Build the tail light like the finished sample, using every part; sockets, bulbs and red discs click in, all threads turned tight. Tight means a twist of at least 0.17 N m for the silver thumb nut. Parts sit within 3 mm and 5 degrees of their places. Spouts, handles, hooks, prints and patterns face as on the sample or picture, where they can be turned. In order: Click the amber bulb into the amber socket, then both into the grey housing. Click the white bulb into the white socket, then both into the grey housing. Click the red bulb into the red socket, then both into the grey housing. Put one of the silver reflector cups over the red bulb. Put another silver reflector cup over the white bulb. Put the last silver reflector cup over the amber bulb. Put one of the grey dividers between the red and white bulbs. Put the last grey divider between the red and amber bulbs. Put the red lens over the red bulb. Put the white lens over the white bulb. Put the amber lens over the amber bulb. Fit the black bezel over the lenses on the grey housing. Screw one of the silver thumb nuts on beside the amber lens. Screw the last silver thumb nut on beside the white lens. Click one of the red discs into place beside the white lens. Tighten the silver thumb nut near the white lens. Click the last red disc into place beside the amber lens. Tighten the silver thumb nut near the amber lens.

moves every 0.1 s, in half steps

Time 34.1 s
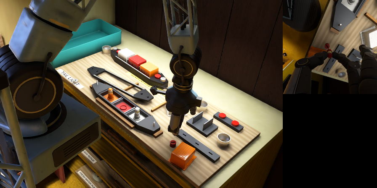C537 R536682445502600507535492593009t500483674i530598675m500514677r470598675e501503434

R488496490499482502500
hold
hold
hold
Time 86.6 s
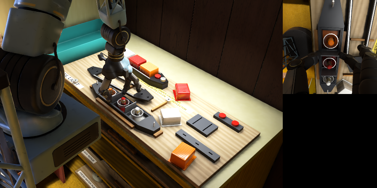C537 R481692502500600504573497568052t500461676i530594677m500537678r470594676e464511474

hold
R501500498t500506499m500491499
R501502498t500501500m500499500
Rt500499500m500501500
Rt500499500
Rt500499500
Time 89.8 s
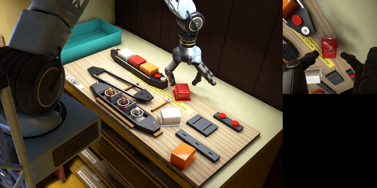C537 R551686520503600500600497507069t500453676i530622659m500545678r470619662e479530486

R500508500r500503497
R499516502r500503497
R499526502r500506494e503518511
R499532502t500502500i500503498m500498500e504520514
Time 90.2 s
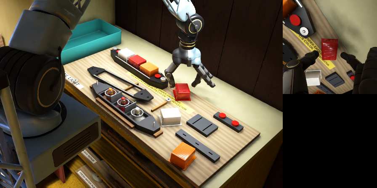C537 R551689521503600500600497507069t500453676i530622659m500545678r470617663e480532488

R500530500t500505500m500495500
R500522500t500509500m500492500
R501516498t500511500m500489500
R500510500t500502500m500497500r500506495
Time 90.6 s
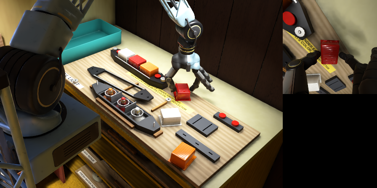C537 R551694521503600500600497507055t500460676i530624657m500538678r470619662e482536489

R500506500t500507499i500496504m500490498r500503497
Rt500511498i500493506m500483496r500499501
Rt500514497i500493506m500479495r500493506
Ri500492506r500492506
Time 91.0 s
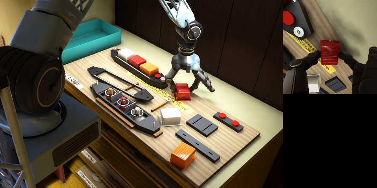C537 R551695521503600500600497507050t500462676i530619662m500535677r470619662e482536490

R500502500t500514497i500492506m500479495r500492506
Ri500492506r500492505
R500500500i500492505r500492505
R500496500i500492505r500492505
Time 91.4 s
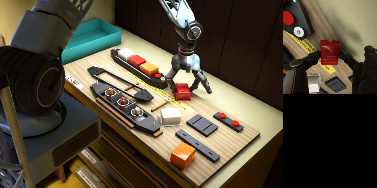C537 R551695521503600500600497507050t500462676i530610669m500535678r470608669e482536490

R498490499i500492505r500492505
R487474494503496499500i500492504r500493504
R471460486504488499500
R440456472506480500500
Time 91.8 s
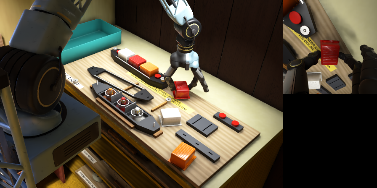C537 R549691520504600501600496509050t500462676i530601674m500535678r470601674e480531486

R412462459508474502500i500496502r500498501
R391468453509468505500
R384470448511462506500
R381472445511460506500
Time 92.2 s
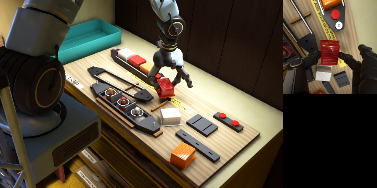C537 R531684512502600508596496529050t500462676i530596676m500535678r470599675e479514472

R381472445510460507500
R380476447510460507500
R384484448510464509500e518460424
R399492455508470509500e516474442
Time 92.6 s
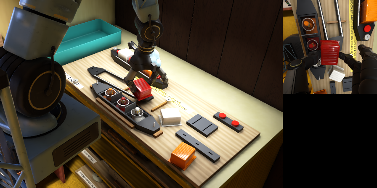C537 R503678499494598516582496557050t500462676i530596676m500535678r470599675e481502454

R417496465504478508500e518484457
R441500475503486505500e517492472
R465500485501492504500e514496483
R483500493e509500492
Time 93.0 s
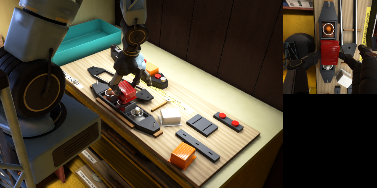C537 R489677494489598518575496566050t500462676i530596676m500535678r470598675e484500447

Re505500497
hold
hold
R499508502502500501500
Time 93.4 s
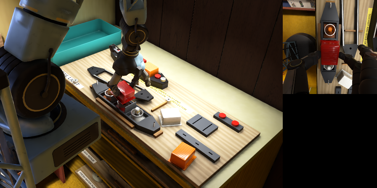C537 R489677493489598517575497566050t500462676i530596676m500535678r470598675e484500447

R497514501503498499500
R500514500503498499500
R500510500
R500512500
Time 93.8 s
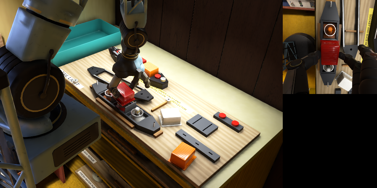C537 R489680494489598519574496567050t500462676i530596676m500535678r470598675e489502447

R501516498
R504518495
R507516492
R506516494497500497500
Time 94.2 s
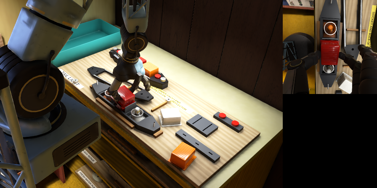C537 R489684493489598519574496567050t500462676i530596676m500535678r470598675e494505447

R500514500494500494500
R494512506490500491500
R494508506490500491500
R494506506490500491500
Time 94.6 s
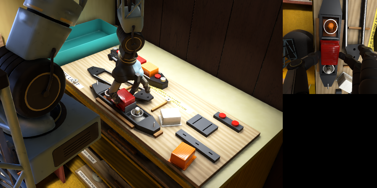C537 R489686493494599513574496567050t500462676i530596676m500535678r470598675e485505456

R494506504488500490500
R494508506489500488500
R494510506489500488500
R496508505490500491500
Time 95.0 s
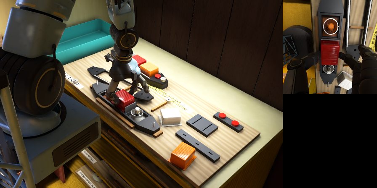C537 R488688494500600507574495567050t500462676i530596676m500535678r470598675e469507467

R497506503
R499504502
hold
hold
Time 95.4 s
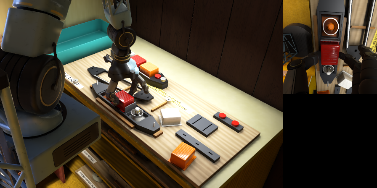C537 R488689495503600504574495568050t500462676i530596676m500535678r470598675e464508471

hold
R501502498t500509498i500499500m500487497
R501504498t500501500i500499500m500498500
Rt500499500i500501500m500501500
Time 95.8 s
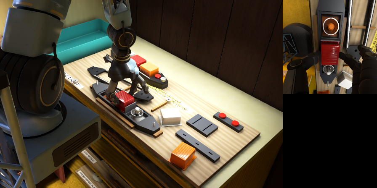C537 R488689495503600504574495568050t500462676i530595676m500536678r470598675e464508471

Ri500501500
R500502500t500499500
Rt500499500m500501500
R500498500t500495500m500503500
R500496500t500492500i500513493m500507500r500512493
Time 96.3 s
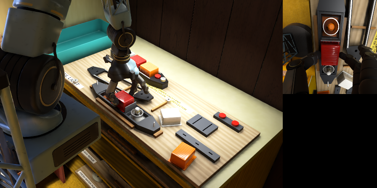C537 R488689495503600504574495568056t500459676i530596676m500539678r470598675e464508471

R500488500t500494500i500520488m500506500r500516490
R500478500t500497500i500520487m500503500r500516490
R498466499i500514490r500514490
R505460497498496499500t500498500i500510492m500502500r500511491
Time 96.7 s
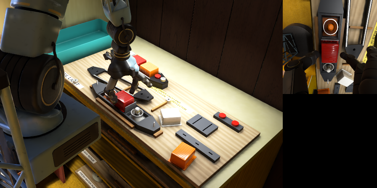C537 R488685495503600504574495567066t500454676i530617663m500544678r470617664e461505468

R535464488498480499500i500507494
R566474477500462500500r500504496
R586490469500452500500i500503498r500505496
R586500469500450500500e571504474
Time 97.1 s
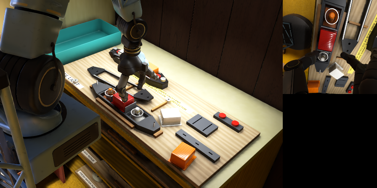C537 R499679491502600504556495583069t500453676i530624657m500545678r470621660e467502461

R581508471498448499500
R583512472498446499500r500501499
R586514469498446499500
R586516469500446500500
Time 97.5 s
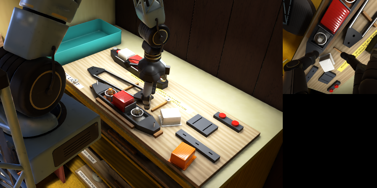C537 R516682485501600504521496598069t500453676i530625657m500545678r470625657e483504456

R583516470500448500500
R583516470500452500500
R567514475500466500500
R543510484500480500500
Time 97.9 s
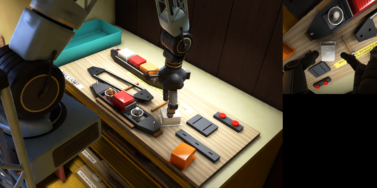C537 R533685479499600504487496599069t500453676i530625657m500545678r470625657e498509449

R519504493
R507500498499498497500
hold
hold
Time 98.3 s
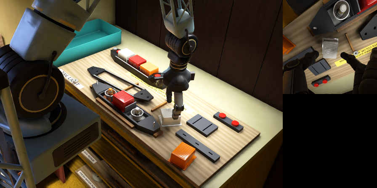C537 R535685478499600503483497599069t500453676i530625657m500545678r470625657e500509449

R497508501500502500500
R497518503502504501500
R499528504
R499530502t500502500m500498500
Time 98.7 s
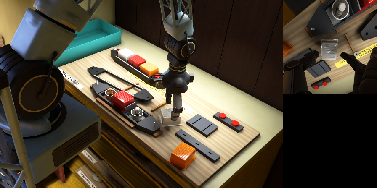C537 R535689479499600504485496599069t500453676i530625657m500545678r470625657e502512450

R500530500t500505500m500495500
R500524500t500509500m500492500
R501516498t500511500m500489500
R501510498t500502500i500499501m500496500r500499501
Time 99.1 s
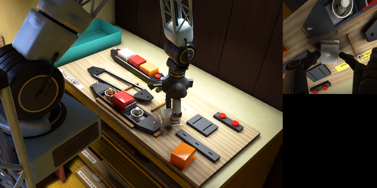C537 R535694479499600504485496599055t500460676i530625657m500538678r470625657e505515452

R500506500t500507499i500496503m500490498r500496504
Rt500511498i500493506m500482496r500493506
Rt500514497i500493506m500479495r500492507
Ri500492506r500491507
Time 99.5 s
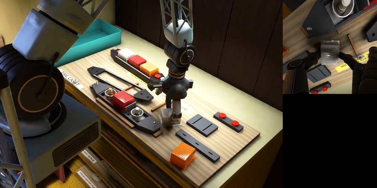C537 R535695479499600504485496599050t500462676i530620661m500535678r470619662e506516452

Rt500515497i500492506m500479495r500493505
R500502500i500492506r500494504
Rt500514497i500492505r500494504
R500496500i500492505r500494504
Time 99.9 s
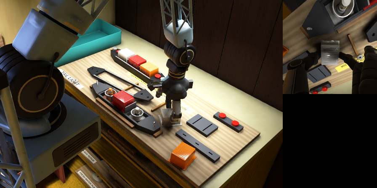C537 R535695479499600504485496599050t500462676i530609669m500535678r470609669e506516452

R498488499500502500500
R492468499500516500500i500494503r500497502
R479448500500532500500
R456440501500552500500i500495502e417450509
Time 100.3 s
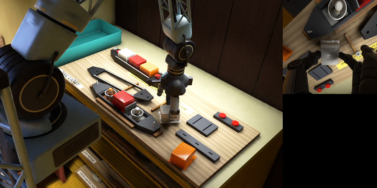C537 R533689479500600504496496600050t500462676i530601673m500535678r470605672e500511451

R431442499500568500500i500495502e400450516
R422454500500572500500i500495502e400458518
R421466498500570500500e408468517
R423478498499566502500e417476517
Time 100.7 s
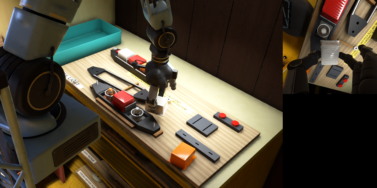C537 R518679478502600504544495590050t500462676i530596676m500535678r470604672e481502454

R422488500499560502500e425482518
R431496499497546501500e442490517
R450500499498530499500e460494513
R473502498500516500500e479498506
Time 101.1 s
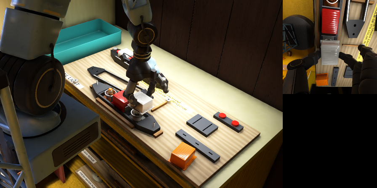C537 R504677478503600503572496569050t500462676i530595676m500535678r470604672e468499457

R490500499e492500504
R498500499499500502500e499500502
hold
hold
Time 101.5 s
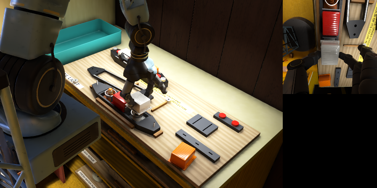C537 R503677478503600502574496567050t500462676i530595676m500535678r470604672e468499457

hold
R500506500
R499514502499500497500
R501520503
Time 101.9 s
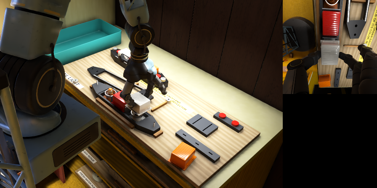C537 R503679478503600502574496567050t500462676i530595676m500535678r470604672e468500458

R499520502
R500522500
R500524500
R496524505
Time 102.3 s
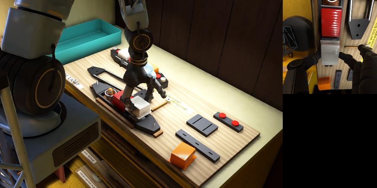C537 R503684478504600502574496567050t500462676i530595676m500535678r470604672e472503461

R493522508
R494520506
R497516503
R500512500
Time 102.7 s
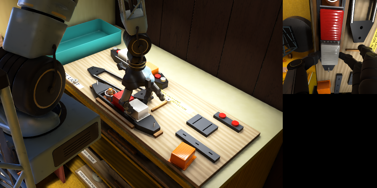C537 R502688479504600502574496567050t500462676i530595676m500535678r470604672e476506463

R500508500
R500504500
hold
hold
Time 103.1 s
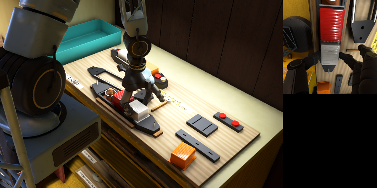C537 R502689479504600502574496567050t500462676i530595676m500535678r470604672e477507464

Rt500507499m500489498
R500502500t500501500m500499500
Rt500499500m500501500
hold
Rt500499500
Rt500499500m500501500
Rt500495500i500502499m500504500r500501499
Rt500492500i500514492m500507500r500510493
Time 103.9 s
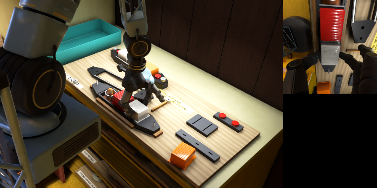C537 R502689479504600502574496567056t500460676i530596676m500539678r470604672e478507464

Rt500494500i500517491m500505500r500512492
Rt500497500i500516490r500513491
Ri500514491r500510492
Ri500512491
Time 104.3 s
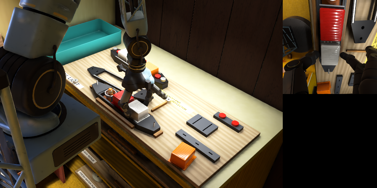C537 R502689479504600502574496567066t500454676i530615665m500543678r470618663e478507464

Ri500509493r500505496
Ri500504496r500505496
Ri500504496r500505496
Ri500504496r500503497
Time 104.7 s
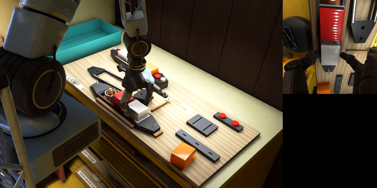C537 R502689479504600502574496567066t500454676i530621660m500543678r470623659e478507464

Ri500503497
R500498500
R500492500
R500484500i500503497
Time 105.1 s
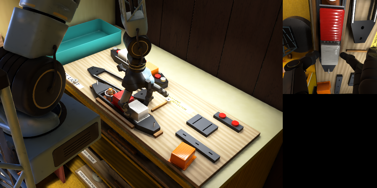C537 R502689479504600502574496567066t500454676i530620661m500543678r470624657e477507463

R500472500
R498462499i500503497
R509460486500510500500t500498500i500503497m500502500
R527466462500526500500i500503497
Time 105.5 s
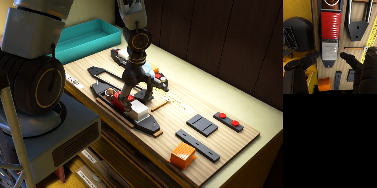C537 R502682479504600502575496566066t500454676i530618663m500544678r470625657e470502460

R549478438500544500500i500503497
R564492418500562500500i500503497
R571502409500572500500i500504496
R571508409500576500500e548510488
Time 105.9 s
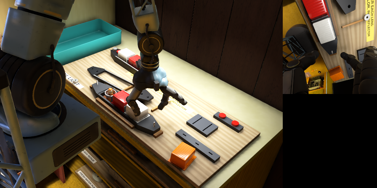C537 R515679463504600501595496530069t500453676i530615665m500545678r470625657e476500454

R568510411500578500500i500506495e546516494
R568512413500578500500
R568516413500576500500
R568518413500572500500i500505496
